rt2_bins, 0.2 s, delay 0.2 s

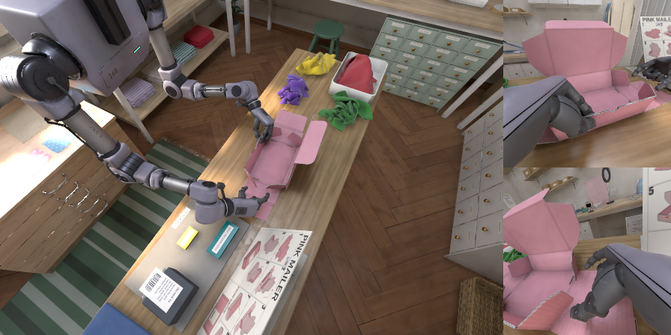R 559 -133 854, 5 80 -60, 100 -7 -1, 51, tips 15 2 124, 25 91 125, 5 44 74, -11 40 66, -27 38 60. L 496 108 860, 6 -58 -81, -99 9 -14, 0, tips 15 -36 124, 21 -49 125, 5 -51 124, -11 -50 121, -29 -50 109. Base. Camera 680 -464 1669, -19 46 -87, 94 35 -2

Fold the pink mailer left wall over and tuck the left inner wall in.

0 132 151 128 128 128 128 121 128 128 128 128 128 128 128 128 128 128 128 128 128 128 128 128 128 128 128 128 128 255 128 128 128 128 128 128 128 128 128 128 128 128 128 128 128 128 128 128
